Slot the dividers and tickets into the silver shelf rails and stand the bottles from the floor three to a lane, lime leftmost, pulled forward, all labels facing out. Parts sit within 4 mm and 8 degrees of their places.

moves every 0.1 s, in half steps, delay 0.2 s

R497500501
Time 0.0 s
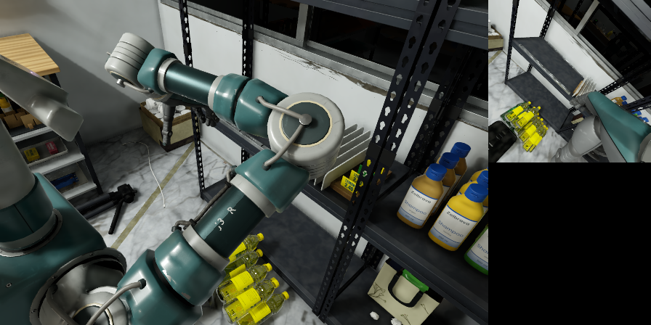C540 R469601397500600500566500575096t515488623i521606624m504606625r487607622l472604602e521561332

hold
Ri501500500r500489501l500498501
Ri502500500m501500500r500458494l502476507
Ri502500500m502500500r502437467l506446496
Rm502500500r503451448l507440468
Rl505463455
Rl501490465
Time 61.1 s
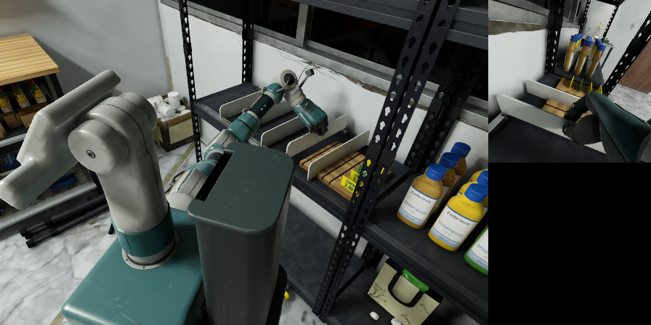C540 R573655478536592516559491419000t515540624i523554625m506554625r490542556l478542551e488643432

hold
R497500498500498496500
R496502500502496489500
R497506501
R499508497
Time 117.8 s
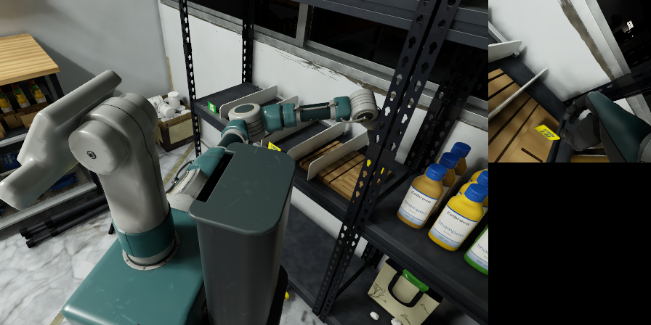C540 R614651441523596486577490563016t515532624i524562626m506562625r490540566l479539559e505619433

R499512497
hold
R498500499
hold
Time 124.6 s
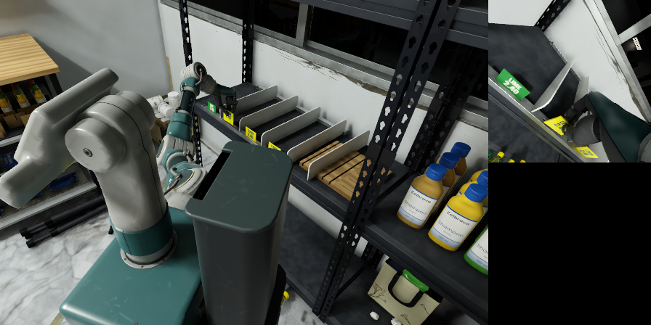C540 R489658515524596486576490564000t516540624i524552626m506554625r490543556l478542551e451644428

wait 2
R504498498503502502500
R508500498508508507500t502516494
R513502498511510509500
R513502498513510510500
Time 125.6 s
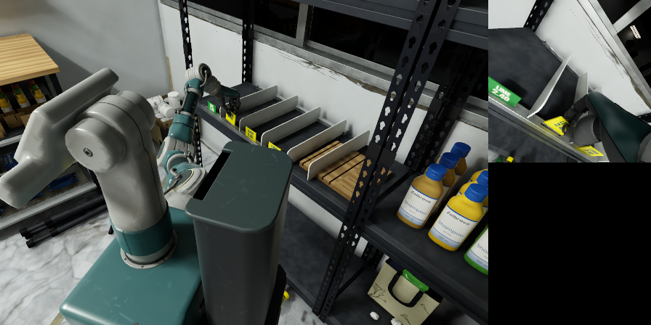C540 R492659516517598493582490557000t515540624i524552626m506554625r490543556l478542551e451645428

R502500497
R499502495
R499504495
R503502495
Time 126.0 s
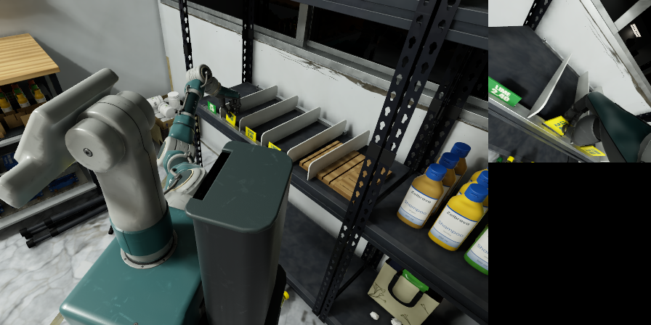C540 R492660516517598493582490557000t515540624i524552626m506554625r490543556l478542551e451645427

R504504498499500497500
R500508500496500495500
R497510501494500494500
R499508502492500493500
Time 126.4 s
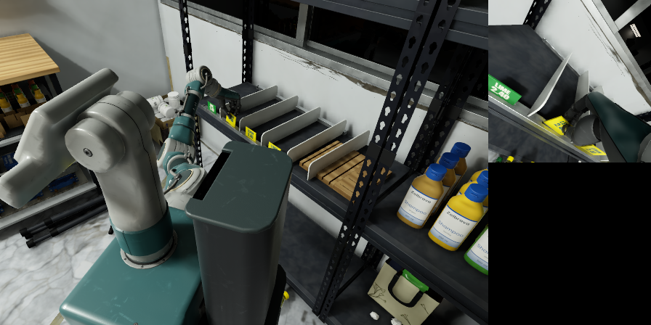C540 R492662515518598492581489557000t515540624i524552626m506554625r490543556l478542551e451646427

R499508502492500493500
R497508501491500495500
R497508501493500496500
hold
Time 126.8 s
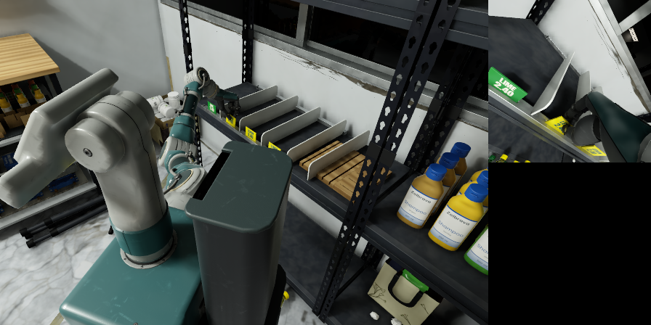C540 R491664516523596486581489558000t515540624i524552626m506554625r490543556l478542551e453645428

hold
Rt501512496i498494498m499494497
Rt500504499i499498499m500498499
Rt500499500i500501500m500501500
Rt500499500i500501500m500501500
Rt500498500i500502500m500502500
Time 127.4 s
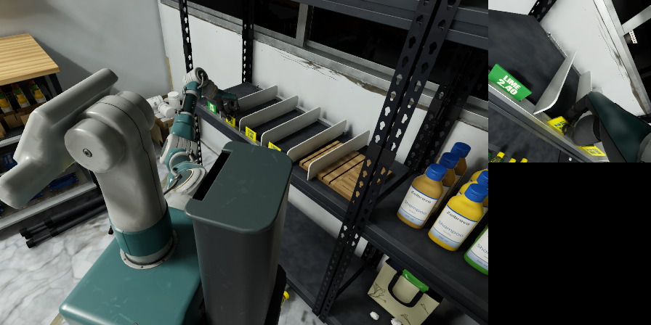C540 R491664516524596484581489558000t515539624i524552626m506554625r490543556l478542551e453644429

Ri500502500m500503500
Rt501495500i500507500m500506500r500499501l500499501
Rt500494500i500508500r500499502
Rt500496500m500504500r500498506l501498505
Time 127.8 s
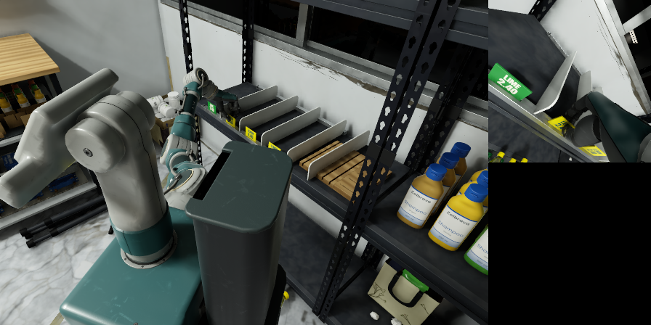C540 R491665516524596484581489558004t515537624i524555626m506557625r490543556l478542551e453644429

Rr500499504l500499503
R501494498r500497504l501499505
R501476498r500498503l501499504
R503456495501500498500r500499503l501499504
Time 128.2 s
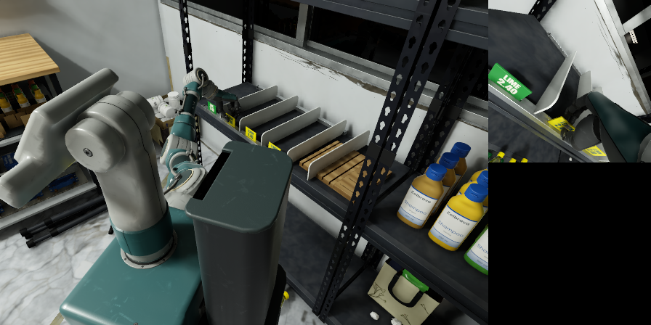C540 R491665516524596484581489558015t515532624i524562626m506562625r490541561l478540555e453644429

R514434492503496495500l500500502
R528426488504490489500r500501501l500500501
R556446479506480478500r500501501
R580476470509472468500r500501501
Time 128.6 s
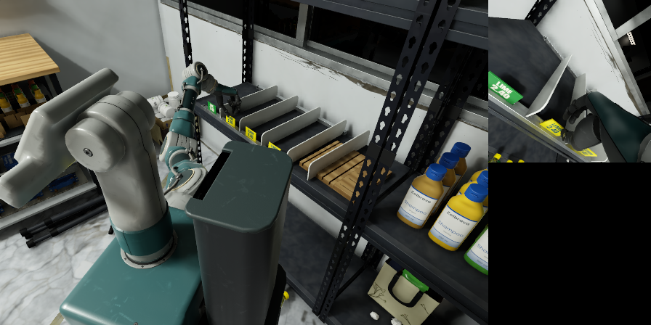C540 R493654516527595486579486560015t515532624i524562626m506562625r490539564l479539559e453642430

R596498466514466464500
R602508465515462467500r500500501
R599516465516460472500
R591518467516462477500
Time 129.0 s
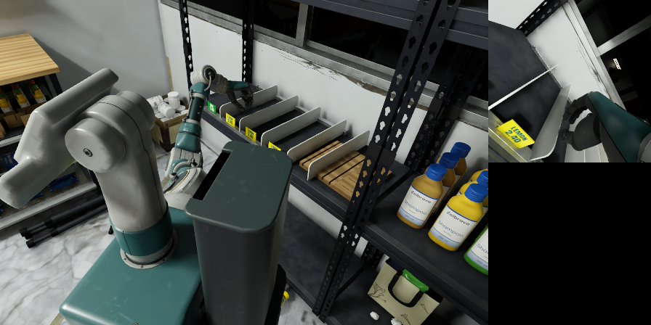C540 R511649510550587501559465573015t515532624i524562626m506562625r490540565l479539559e459662421

R571514474513472482500
R547510483509482489500
R521506492504490493500
R507502495
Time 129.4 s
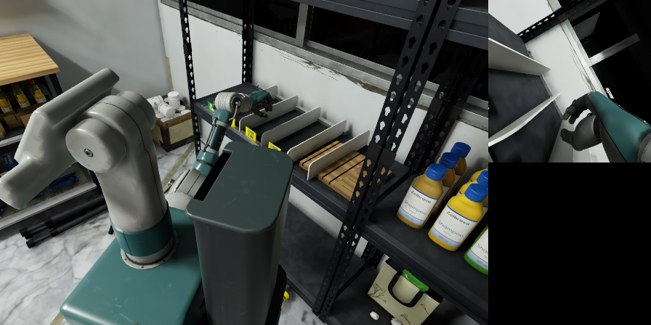C540 R529652505560577523533450580015t515532624i524562626m506562625r490540566l479539559e467675411

hold
hold
hold
hold
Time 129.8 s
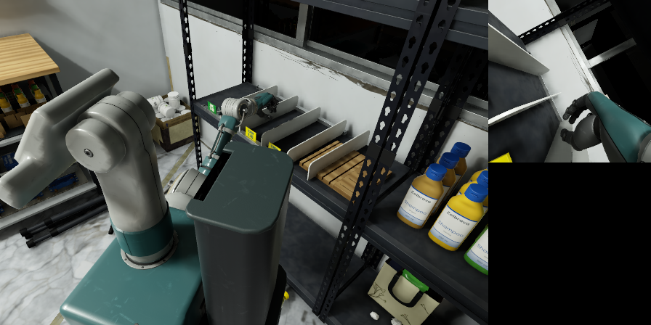C540 R530653504561575526529449581015t515532624i524562626m506562625r490540566l479539559e468676410

R498500499
hold
hold
hold
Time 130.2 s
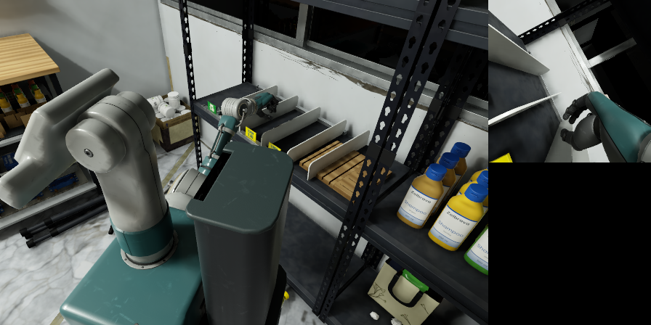C540 R530653505561575526529449581015t515532624i524562626m506562625r490540566l479539559e468676410

hold
R499488497e498488503
R501472498e498474503
R501456498e501460505
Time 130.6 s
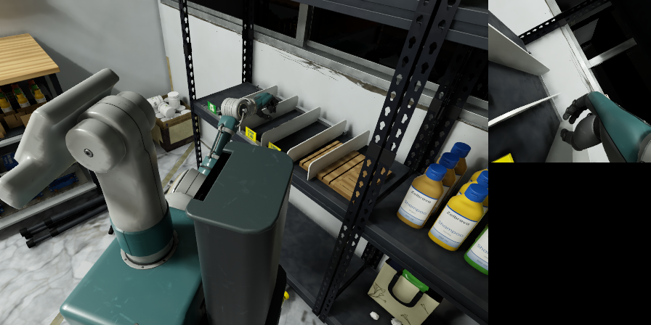C540 R530653505561575525529449581015t515532624i524562626m506562625r490540566l479539559e467675411

R501448498e503454506
R499450497e502454504
R499454497e502456501
R501456498e502456501
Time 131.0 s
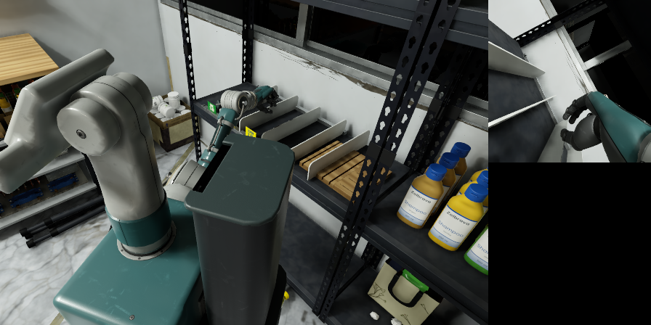C540 R530643505561575525529449581015t515532624i524562626m506562625r490540566l479539559e467666411

R501458498e502456501
R501460498e500458500
R501470498e500462496
R502484497e500478496
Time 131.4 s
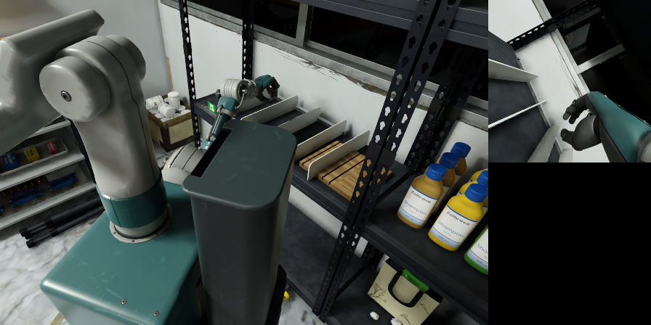C540 R530634505561575525529449581015t515532624i524562626m506562625r490540566l479539559e467657411

Re501492498
hold
hold
hold
